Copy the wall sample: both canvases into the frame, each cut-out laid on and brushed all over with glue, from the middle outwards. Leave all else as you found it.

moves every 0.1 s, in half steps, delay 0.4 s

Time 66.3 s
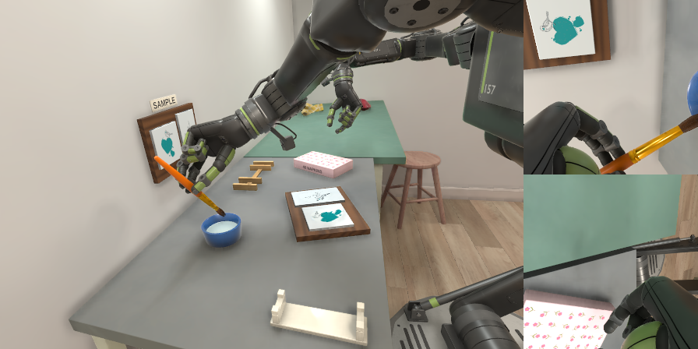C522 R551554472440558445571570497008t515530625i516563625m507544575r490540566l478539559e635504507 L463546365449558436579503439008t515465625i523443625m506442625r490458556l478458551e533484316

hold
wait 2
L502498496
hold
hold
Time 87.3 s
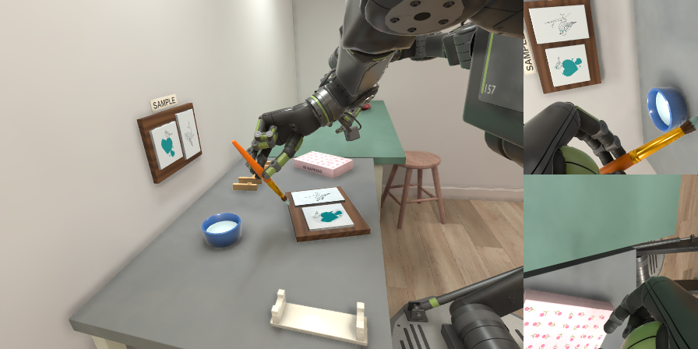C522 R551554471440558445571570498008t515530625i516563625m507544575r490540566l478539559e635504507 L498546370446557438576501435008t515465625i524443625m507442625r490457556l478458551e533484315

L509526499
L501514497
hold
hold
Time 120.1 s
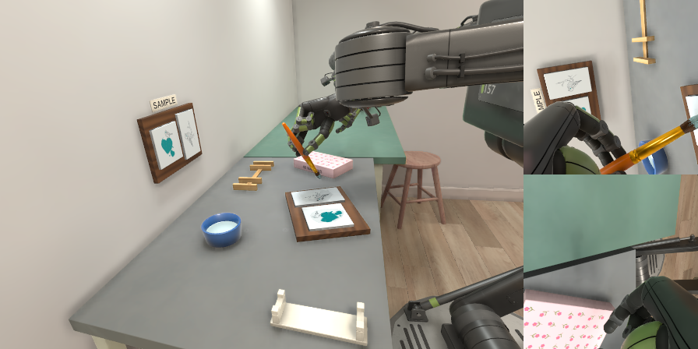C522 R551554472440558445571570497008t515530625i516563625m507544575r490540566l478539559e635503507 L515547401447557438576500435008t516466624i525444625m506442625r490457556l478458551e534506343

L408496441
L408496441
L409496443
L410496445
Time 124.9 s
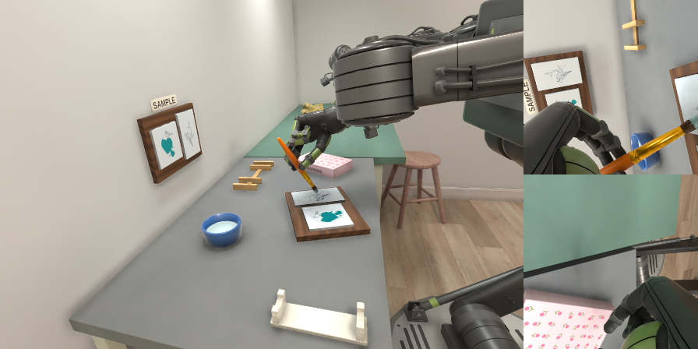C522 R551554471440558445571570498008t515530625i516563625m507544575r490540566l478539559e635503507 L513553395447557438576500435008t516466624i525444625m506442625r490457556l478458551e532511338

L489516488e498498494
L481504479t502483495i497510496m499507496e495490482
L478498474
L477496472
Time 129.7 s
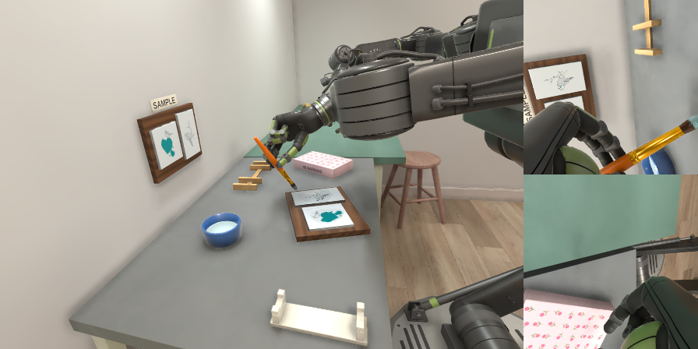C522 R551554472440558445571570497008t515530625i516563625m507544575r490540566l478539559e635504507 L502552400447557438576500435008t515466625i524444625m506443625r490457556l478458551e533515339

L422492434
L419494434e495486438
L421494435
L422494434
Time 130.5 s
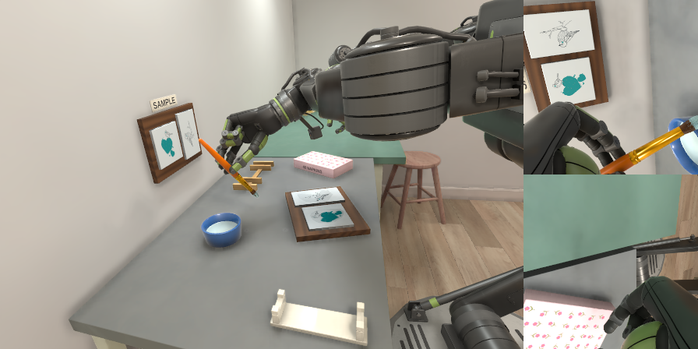C522 R551554471440558445571570498008t515530625i516563625m507544575r490540566l478539559e635504507 L476546381447557438576500435008t515466625i524444625m506443625r490457556l478458551e530509319

L492542491
L503544501e501520509
L505536504e501512509
L505524504
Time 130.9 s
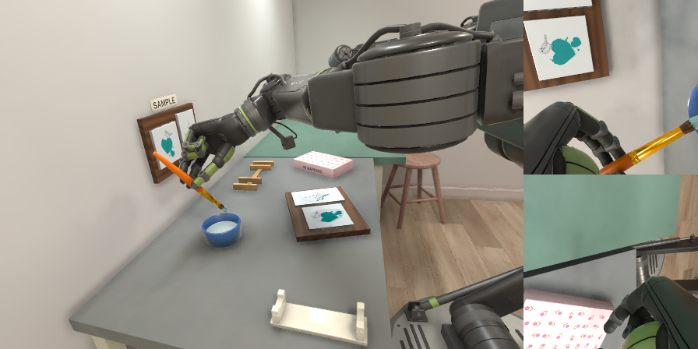C522 R551554471440558445571570498008t515530625i516563625m507544575r490540566l478539559e635504507 L461548369447557438576500435008t515466625i524444625m506443625r490457556l478458551e531510311

L503514498
L499502496
L497498492
L497496492
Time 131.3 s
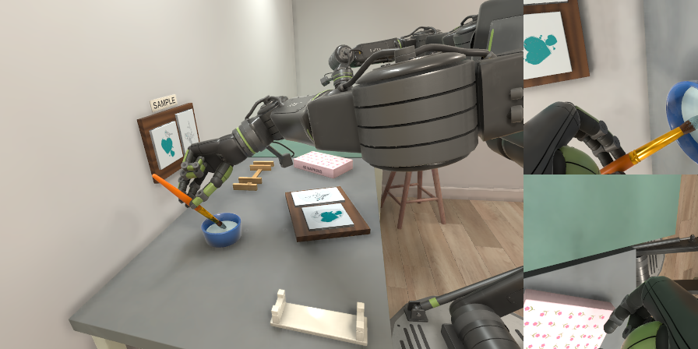C522 R551554472440558445571570497008t515530625i516563625m507544575r490540566l478539559e635503507 L460556369447557438576501435008t515466625i524444625m506443625r490457556l478458551e531514312

L498490494
L499480496
L501464497
L502446499
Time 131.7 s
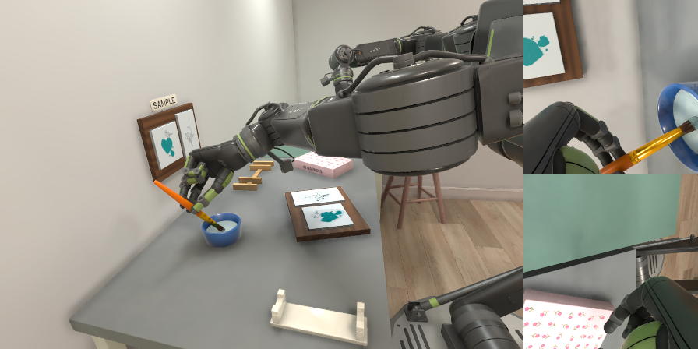C522 R551554471440558445571570497008t515530625i516563625m507544575r490540566l478539559e635504507 L460559368447557438576501435008t515466625i524444625m506443625r490457556l478458551e531515312

L515442504
L536454514
L562472528
L584488543e497488524
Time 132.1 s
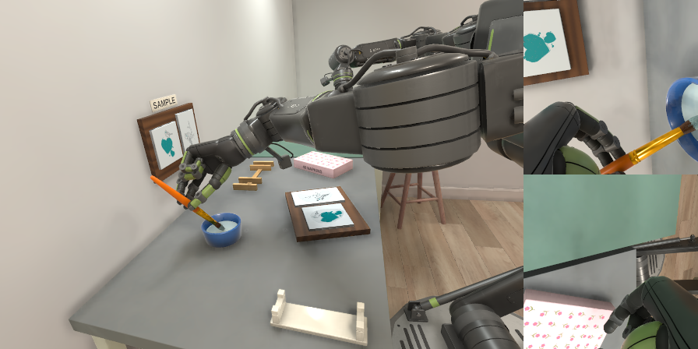C522 R551554471440558445571570498008t515530625i516563625m507544575r490540566l478539559e635504507 L459555368447557438576501435008t515466625i524444625m506443625r490457556l478458551e531513311

L597496548e497494538
L601500550
L601500550
L603504549
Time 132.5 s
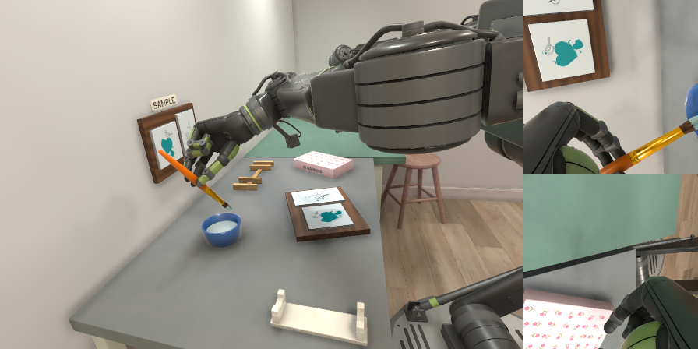C522 R551554471440558445571570498008t515530625i516563625m507544575r490540566l478539559e635504507 L467546371447557438576501435008t515466625i524444625m506443625r490457556l478458551e531510311

L600500549e502508561
L600500549e506508570
L588508542t503482494i498509497e510510568
L566522530
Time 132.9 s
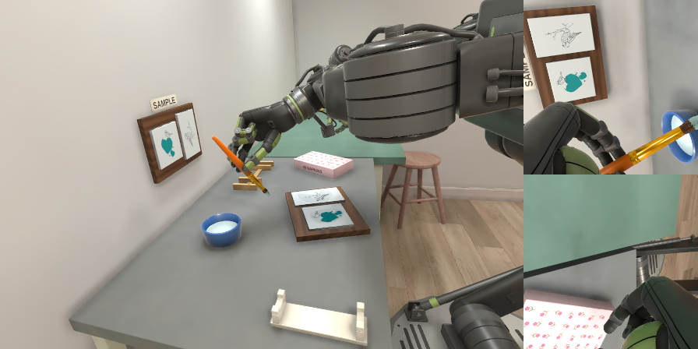C522 R551554472440558445571570497008t515530625i516563625m507544575r490540566l478539559e635503507 L488546382446557438576501435008t515466625i524444625m506443625r490457556l478458551e530510319

L538530518
L516530506
L504522499
hold
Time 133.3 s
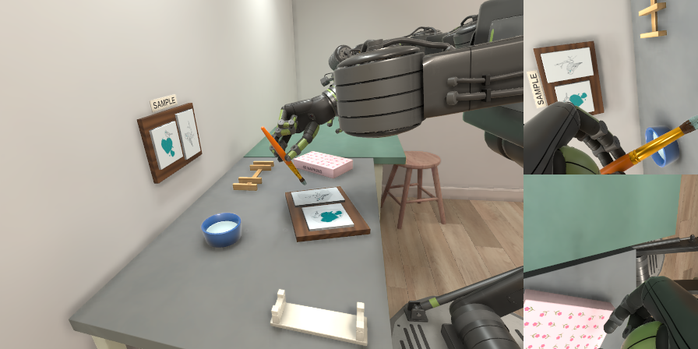C522 R551554472440558445571570497008t515530625i516563625m507544575r490540566l478539559e635504507 L508547392446557438576501435008t515466625i524444625m506443625r490457556l478458551e532512333

hold
hold
L501512497e501498504
L500522500e501506502
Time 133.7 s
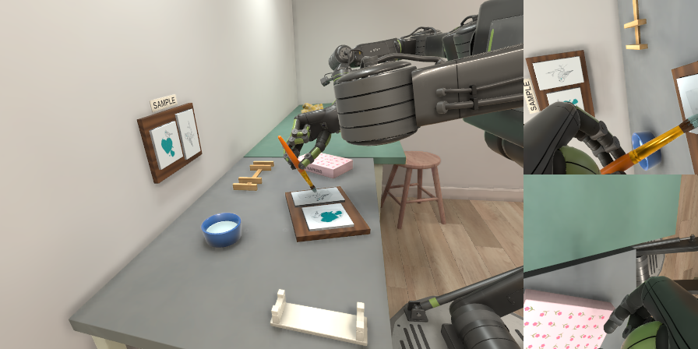C522 R551554471440558445571570498008t515530625i516563625m507544575r490540566l478539559e635504507 L513553395447557438576500435008t515466625i523444625m506443625r490457556l478458551e533516337

L489516509499500498500e503506508
L480504521
L475500527e506508520
L473496528e508518519
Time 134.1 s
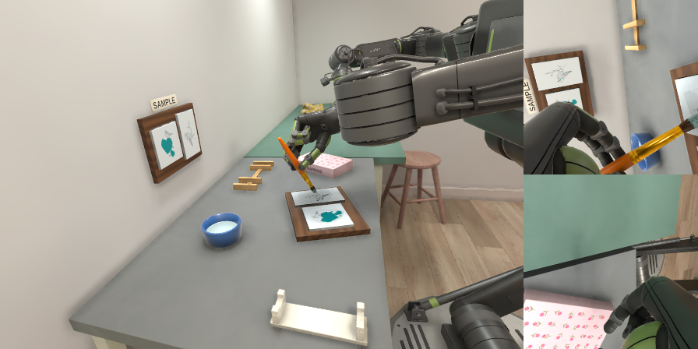C522 R551554471440558445571570498008t515530625i516563625m507544575r490540566l478539559e635504507 L513554395447557438576500435008t515466625i523444625m506443625r490457556l478458551e533516337

L480484521e505510511
L493474504e501494504
L524482474e496496486
L548498449e492498470
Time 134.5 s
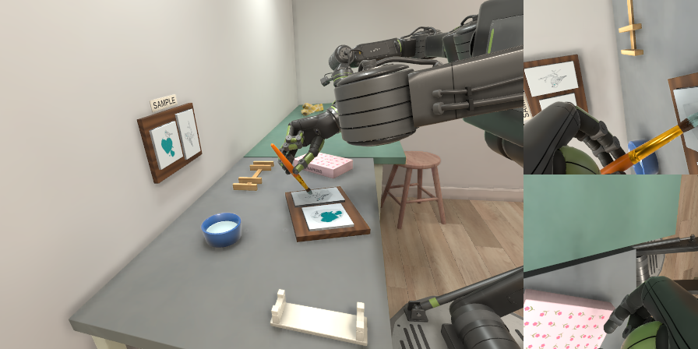C522 R551554471440558445571570498008t515530625i516563625m507544575r490540566l478539559e635504507 L510556399447557437576499435008t515466625i523444625m506443625r490457556l478458551e534517340

L537512458e496504479
L514518486e501506497
L501514512
L495504525
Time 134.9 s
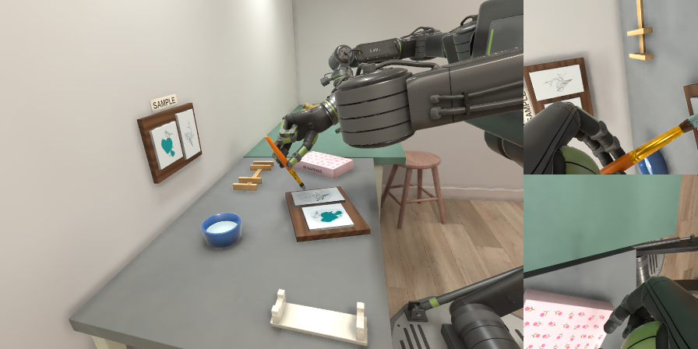C522 R551554472440558445571570497008t515530625i516563625m507544575r490540566l478539559e635504507 L509553400447557437576499435008t515466625i523444626m506443625r490457556l478458551e534518340

L494498531
L494496531
L494484523
L498474508
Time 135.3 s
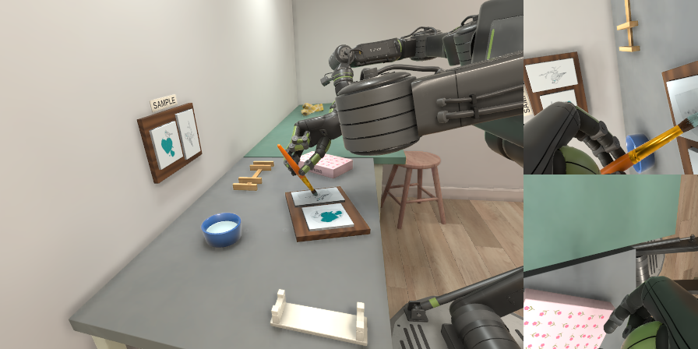C522 R551554471440558445571570498008t515530625i516563625m507544575r490540566l478539559e635504507 L513556396447557438576500435008t515466625i523444625m506443625r490457556l478458551e534519338

L507482471
L516498441t501482493m500506497
L511512452
L506518484
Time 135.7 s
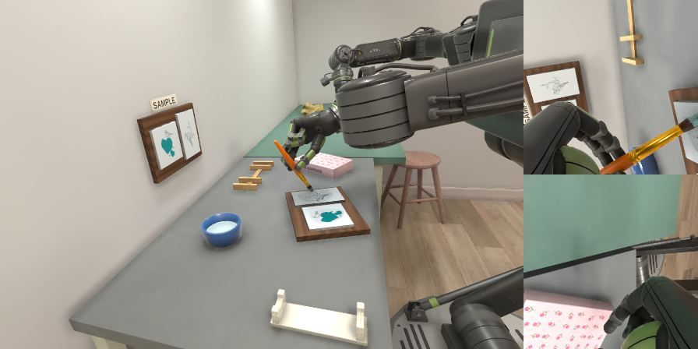C522 R551554472440558445571570497008t515530625i516563625m507544575r490540566l478539559e635504507 L512555403447557437576499435008t515466625i523444626m506443625r490457556l478458551e535519343

L506514513
L509504528
L511498534
L511496534e510496537
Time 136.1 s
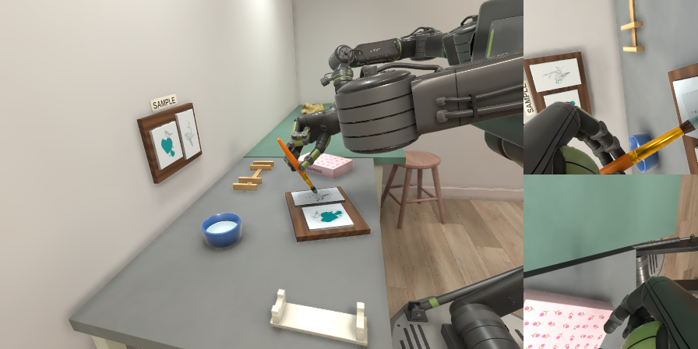C522 R551554471440558445571570498008t515530625i516563625m507544575r490540566l478539559e635504507 L513555395447558438576500435008t515466624i523444626m506442625r490457556l478458551e533519336

L508484526e507484532
L504474509t503483494e501480516
L494482470e489488473
L484498436e483496442
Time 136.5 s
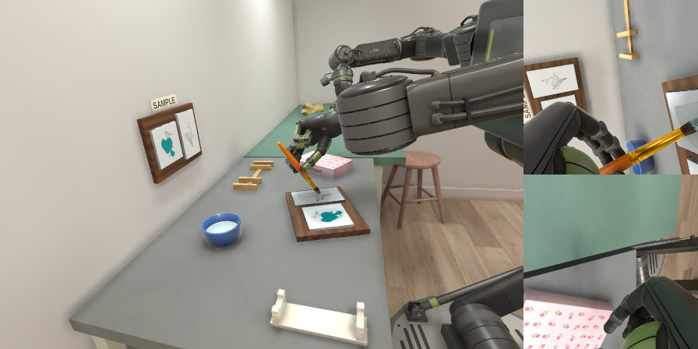C522 R551554472440558445571570497008t515530625i516563625m507544575r490540566l478539559e635504507 L515557400447557437576499435008t514465624i523444626m506442625r490457556l478458551e535520342

L487512448
L499518484
L517512515
L528504532e508482545
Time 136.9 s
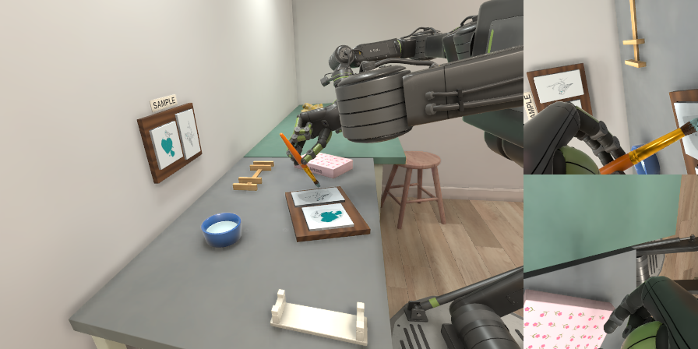C522 R551554472440558445571570497008t515530625i516563625m507544575r490540566l478539559e635504507 L515553401447557437576499435008t515466624i523443626m506442625r490457556l478458551e535518343

L536500539e510464554
L534494537e512462554
L527484525e510460539
L509474506
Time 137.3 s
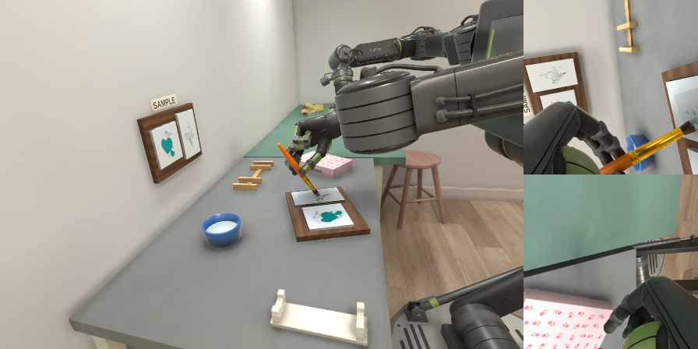C522 R551554471440558445571570498008t515530625i516563625m507544575r490540566l478539559e635503507 L515556396447557437576500435008t515466624i523443626m506442625r490457556l478458551e534519339

L473482467e487502463
L445498433e477520422
L455514444
L487518477
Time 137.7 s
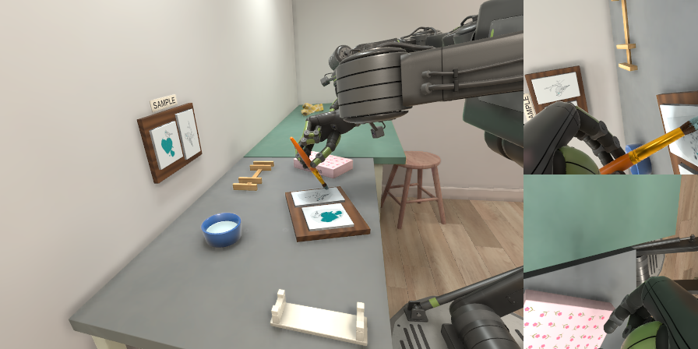C522 R551554472440558445571570497008t515530625i516563625m507544575r490540566l478539559e635504507 L521556404447557437576499435008t515466624i523443626m506442625r490457556l478458551e536511349

L518512505
L536502514
L544498516e507476536
L545496513e510448547
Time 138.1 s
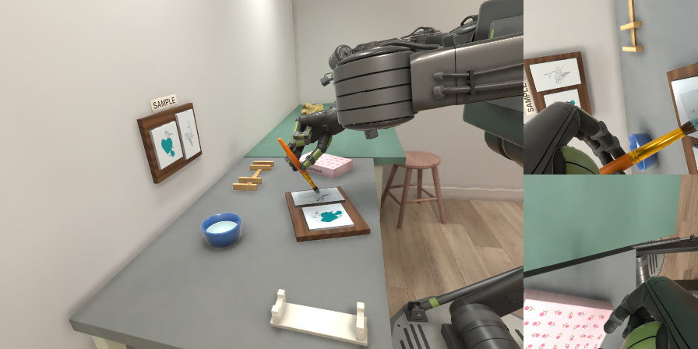C522 R551554471440558445571570498008t515530625i516563625m507544575r490540566l478539559e635504507 L514555395447558437576500435008t515466624i523443626m506442625r490457556l478458551e533512338

L533484509e508444538
L519474504e505462518
L507478500e504474509
Le501492504
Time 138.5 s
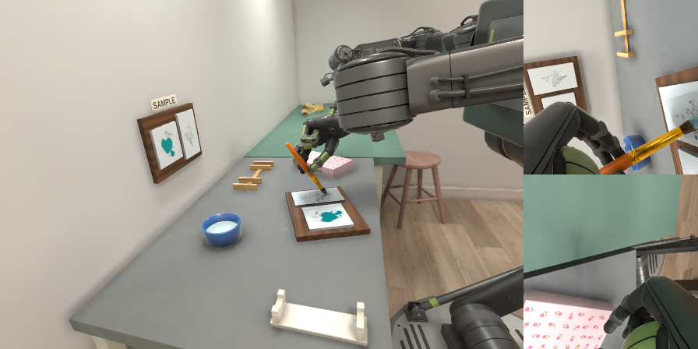C522 R551554472440558445571570497008t515530625i516563625m507544575r490540566l478539559e635503507 L520557397447557437576499435008t515466624i523443626m506442625r490457556l478458551e534512342

hold
hold
L501492494503498501500e502488503
L501484490504494502500e502476503
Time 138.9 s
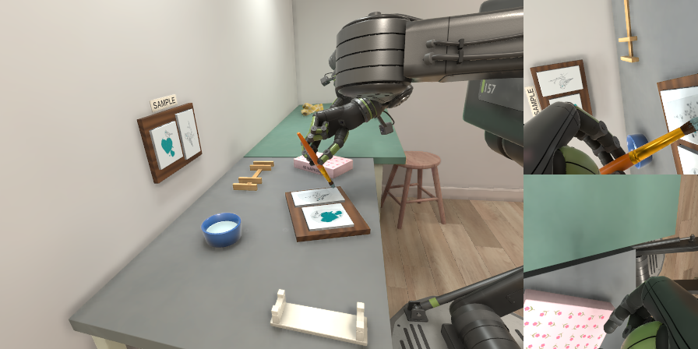C522 R551553472440558445571571497008t515530625i516563625m507544575r490540566l478539559e635503507 L524553399447557437576500435008t515466624i523443626m506442625r490457556l478458551e535503347

L496480479508486504500e502464499
L493480464513476506500e502452496
L489488447521466505500e502450489
L485498435526456507500e501452480
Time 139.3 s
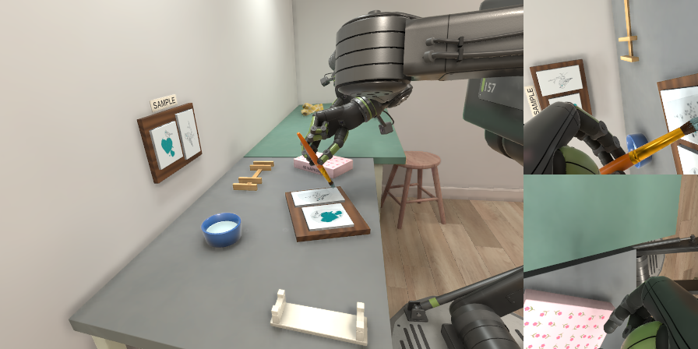C522 R551554471440558445571570498008t515530625i516563625m507544575r490540566l478539559e635503507 L524553398447558437577500436008t515466624i523443626m506442625r490457556l478458551e535502347

L483506427527452508500e499462474
L483506425528450510500e497472471
L485508423528448510500e494480463
L485508423530448509500t503483495m499507497e495478457
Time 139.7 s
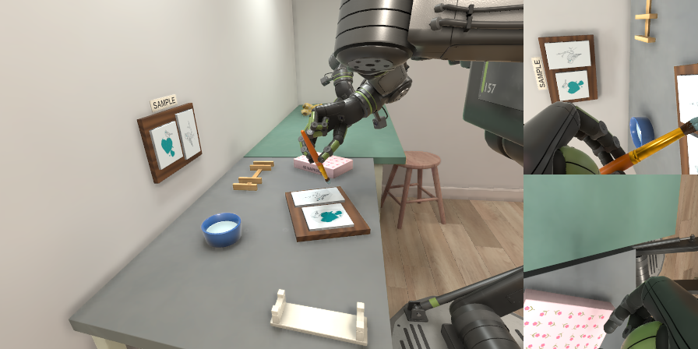C522 R551554472440558445571570497008t515530625i516563625m507544575r490540566l478539559e635503507 L523550391456562435586508450008t515466624i523443626m506442625r490457556l478458551e535493345

L485508423530448509500e500466457
L484508422528450510500e506456462
L485508423528450510500e505466453
L485508421528448510500e498490436
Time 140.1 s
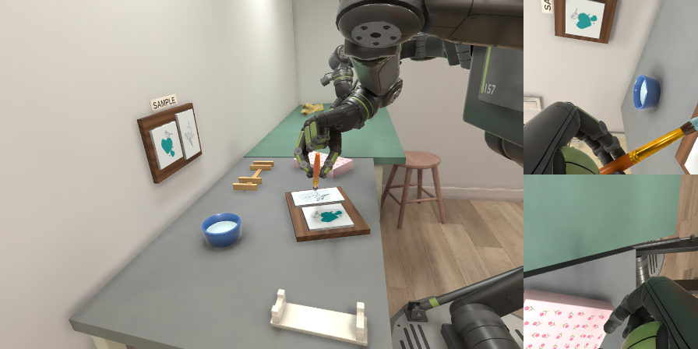C522 R551554471440558445571570498008t515530625i516563625m507544575r490540566l478539559e635504507 L520552376475574437597521487008t515466624i523443626m506442625r490457556l478458551e534486338

L487510420528448510500e499492431
L487510420530450509500e505486429
L485508421530450509500e508494422
L487510420527448508500e510506414
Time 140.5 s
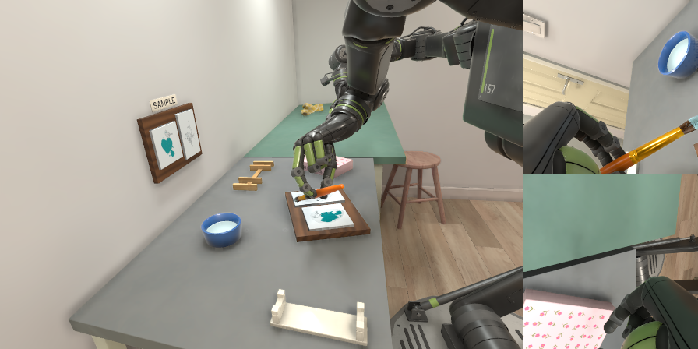C522 R551554471440558445571570497008t515530625i516563625m507544575r490540566l478539559e635504507 L517555360492585448592526528008t515466625i523443626m506442625r490457556l478458551e535479327

L487510420527448508500
L488510421528450510500
L489514426526454509500e521530409
L492520433523458509500e523530420
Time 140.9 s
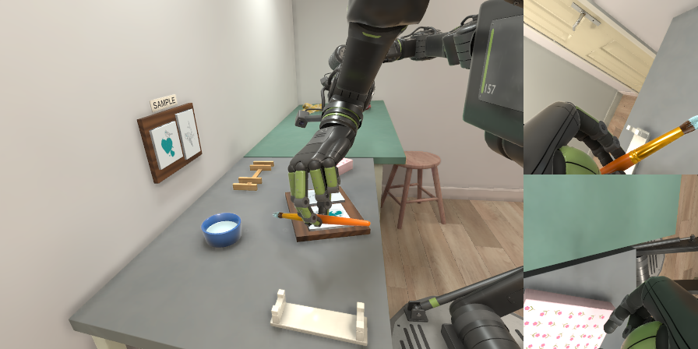C522 R551554471440558445571570498008t515530625i516563625m507544575r490540566l478539559e635503507 L514557344502595468572521566008t515466625i523443626m506442625r490457556l478458551e535477311

L494524448519468507500
L497526466512480504500
L498522482506490501500
L500518493501496502500
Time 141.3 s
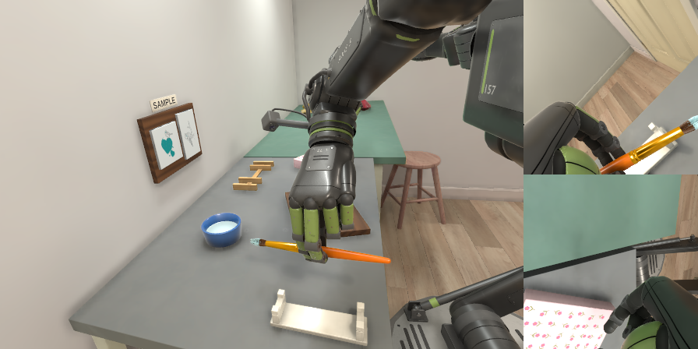C522 R551554471440558445571570497008t515530625i516563625m507544575r490540566l478539559e635504507 L511560328504599489542508591008t515466625i523443626m506442625r490457556l478458551e539481291

hold
hold
hold
L502506499501502502500
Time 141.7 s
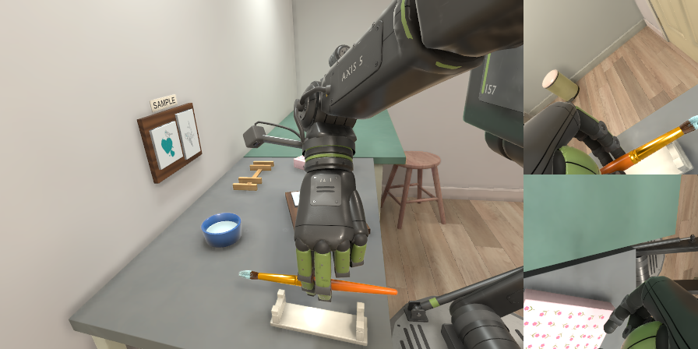C522 R551554471440558445571570498008t515530625i516563625m507544575r490540566l478539559e635504507 L510566320502600500525500597008t515466625i523443626m506442625r490457556l478458551e542486282

L503514498503502505500
L504522495503504508500
L504526495503504508500
L503526498502502506500
